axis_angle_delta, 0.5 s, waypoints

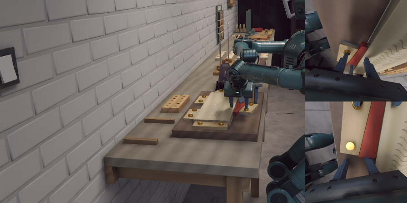R 300 126 44, 0 -2 -100, 97 23 -1, 48. L 330 253 68, 4 -58 -82, 100 0 5, 48. Base. Camera 186 1796 523, 31 -91 -27, -95 -30 -6

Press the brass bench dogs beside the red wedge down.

right position: 0.1 1.1 0.0; rotation: 0.73 -0.09 0.68 1.8; gripper: 5.0
left position: 0.0 0.1 -0.9; rotation: 1.00 -0.04 0.00 0.2
